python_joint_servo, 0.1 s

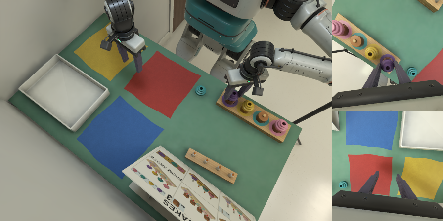R joints 98 27 -89 92 -83 95 -115, 476 -105 915, 0 0 -100, 0 -100 0, 64. L joints 82 74 -81 139 90 -92 115, 298 269 850, 0 0 -100, 77 -64 0, 47. Torso joints 284. Base. Camera 749 289 1590, -28 -23 -93, -64 77 0
right.servo_j([1.713, 0.478, -1.557, 1.606, -1.444, 1.649, -2.008])
right.gripper.move(0.064)
left.servo_j([1.437, 1.288, -1.422, 2.432, 1.562, -1.612, 2.015])
left.gripper.move(0.047)
torso.move(0.284)
base.move(0.000, 0.000, 0.000)

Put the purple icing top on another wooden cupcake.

left.servo_j([1.426, 1.289, -1.429, 2.433, 1.547, -1.603, 2.014])
left.gripper.move(0.039)
